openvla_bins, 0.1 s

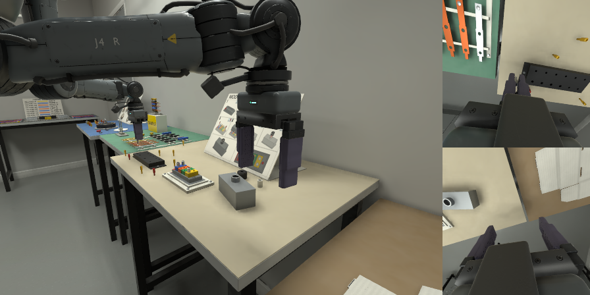R 72 34 366, 2 97 25, 50 21 -84, 94. L -377 -49 1014, 3 97 25, 62 18 -77, 9. Base. Camera 280, -2 -97 -25

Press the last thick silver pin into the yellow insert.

128 128 128 128 128 128 255 140 128 113 128 128 128 0 128 128 128
